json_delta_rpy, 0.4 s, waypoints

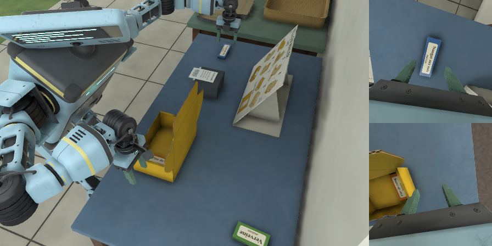R 438 -207 916, 15 0 -99, 2 -100 0, 57. L 400 711 850, 0 0 -100, 99 10 0, 72. Base. Camera 822 -662 1755, -30 62 -73, 90 43 -1

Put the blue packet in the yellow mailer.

{"right": {"position": {"x": 0.4, "y": -28.2, "z": 4.9}, "rotation": {"roll": -0.3, "pitch": 0.3, "yaw": -0.8}}, "left": {"position": {"x": 1.4, "y": -0.3, "z": -0.3}, "rotation": {"roll": 0.4, "pitch": -0.2, "yaw": -0.4}}, "base": {"forward": 0.1, "left": 0.0, "turn_left": 0.0}}
